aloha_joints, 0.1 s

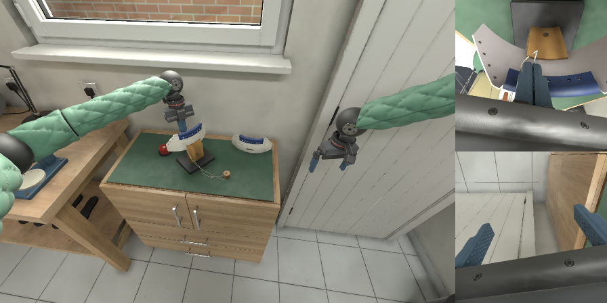R joints -44 125 14 124 93 -47 51, 589 -420 166, 0 0 -100, 0 100 0, 110. L joints 72 35 -76 91 87 -96 -100, 811 119 190, -19 -9 -98, 42 -91 0, 0. Torso joints 762. Base. Camera 146 -10 724, 71 -6 -70, -9 -100 0
[1.260, 0.606, -1.325, 1.582, 1.525, -1.668, -1.754, 0.00, -0.765, 2.176, 0.238, 2.168, 1.619, -0.828, 0.889, 1.00, 0.762, 0.000, 0.000, 0.000]

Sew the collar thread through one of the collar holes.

[1.260, 0.605, -1.326, 1.581, 1.524, -1.669, -1.752, 0.12, -0.765, 2.176, 0.238, 2.168, 1.619, -0.828, 0.889, 1.00, 0.762, 0.000, 0.000, 0.000]
